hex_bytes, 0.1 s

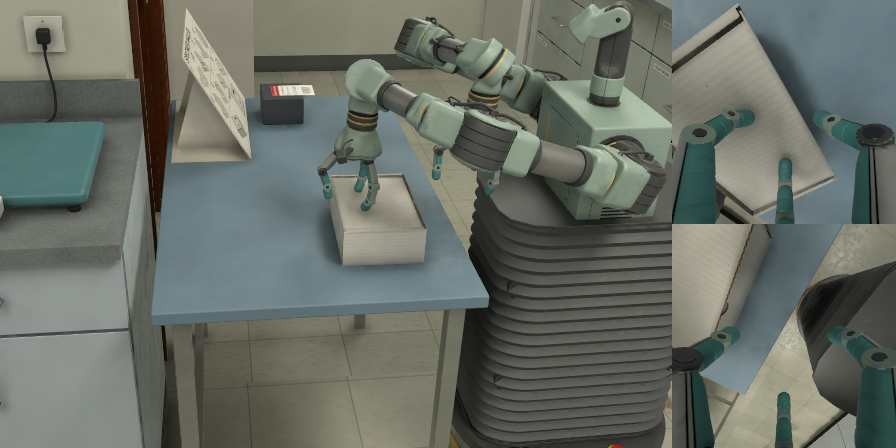R 288 737 1544, -9 100 -1, 99 9 11, 110, tips 0 -63 147, 54 32 147, -55 31 146. L 53 773 1518, -9 100 -1, -99 -9 -11, 75, tips 0 46 146, 40 -22 147, -39 -21 146. Base. Camera 867, 1 49 87, 100 -3 0

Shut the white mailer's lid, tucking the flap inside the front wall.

8897CB80B81E7FE8014D78008468007BE7D88008477D980180380B7AD8008008007F0800800800800800800800800800800800800
